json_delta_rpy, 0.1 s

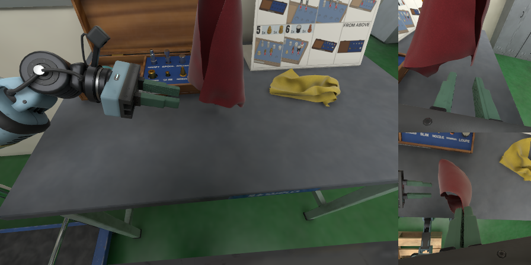R 531 -65 350, 6 -12 -99, 35 -93 13, 2. L 504 30 120, -1 -96 -26, -100 1 0, 26. Base. Head -4 53. Camera 231 -5 354, 60 -4 -80, -7 -100 0

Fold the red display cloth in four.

{"right": {"grip": 0.00}, "left": {"position": {"x": -1.0, "y": -13.3, "z": -0.8}}}
